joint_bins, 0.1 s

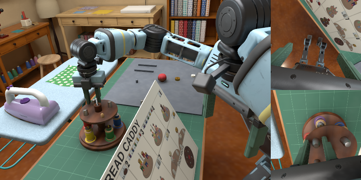R joints -34 126 71 78 103 -95 -42, 569 -419 135, 0 0 -100, -89 45 0, 31. L joints 144 18 -64 102 -59 115 -83, 362 53 299, 0 0 -100, 0 -100 0, 110. Torso joints 356. Base. Camera 618 301 592, -25 -82 -52, -94 33 -7

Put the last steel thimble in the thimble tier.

129 129 128 127 129 126 128 71 128 128 128 128 128 128 128 255 128 128 128 128
